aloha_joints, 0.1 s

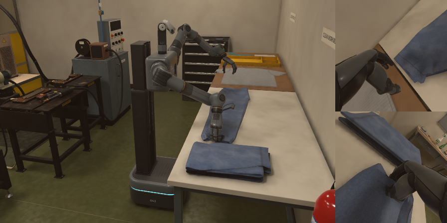R joints 62 91 -88 115 59 -84 137, 499 -473 839, 1 2 -100, -1 -100 -2, 16, tips 17 31 123, 25 62 124, 6 65 124, -14 62 121. L joints -14 137 -35 97 20 31 97, 494 541 966, 0 0 -100, -98 18 0, 62, tips 16 -7 124, 27 -86 125, 6 -86 124, -16 -86 121. Torso joints 593. Base. Camera 600 -1950 1590, -24 90 -37, 97 25 -2
[-0.246, 2.386, -0.617, 1.686, 0.349, 0.534, 1.686, 0.65, 0.016, -0.007, 0.124, 0.027, -0.086, 0.125, 0.006, -0.086, 0.124, -0.016, -0.086, 0.121, 1.088, 1.596, -1.529, 2.000, 1.025, -1.472, 2.383, 0.17, 0.017, 0.031, 0.123, 0.025, 0.062, 0.124, 0.006, 0.065, 0.124, -0.014, 0.062, 0.121, 0.593, 0.000, 0.000, 0.000]

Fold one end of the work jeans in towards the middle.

[-0.248, 2.387, -0.614, 1.686, 0.349, 0.534, 1.688, 0.65, 0.016, -0.007, 0.124, 0.028, -0.086, 0.125, 0.006, -0.086, 0.124, -0.017, -0.086, 0.121, 1.087, 1.590, -1.531, 2.000, 1.022, -1.477, 2.389, 0.00, 0.018, 0.039, 0.121, 0.025, 0.059, 0.123, 0.006, 0.063, 0.124, -0.014, 0.060, 0.121, 0.592, 0.000, 0.000, 0.000]
